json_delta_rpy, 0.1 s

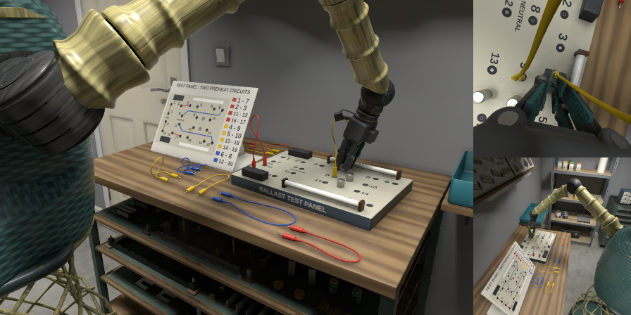R 842 -321 69, 0 33 -94, 100 2 1, 11. Base. Camera -119 -817 441, 67 67 -33, 70 -71 -2

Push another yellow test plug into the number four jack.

{"arm": {"position": {"x": -0.9, "y": 0.1, "z": -2.7}, "grip": 0.00}}
